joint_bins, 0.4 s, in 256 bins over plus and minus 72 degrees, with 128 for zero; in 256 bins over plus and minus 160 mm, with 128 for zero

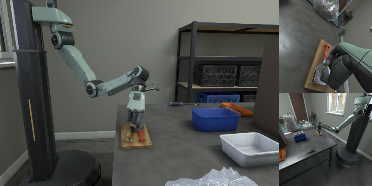R joints 44 38 77 -33 -101 52, 480 -527 30, -6 8 -99, -32 -94 -5, 0, tips 22 43 128, 25 67 130, 8 54 76, -13 52 67. Torso joints 484. Base. Camera 316 -1266 361, 22 95 -22, 97 -22 1

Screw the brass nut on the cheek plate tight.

136 120 145 155 142 80 4 128 126 128 128 131 128 128 128 128 128 128 128 128 128 128 128
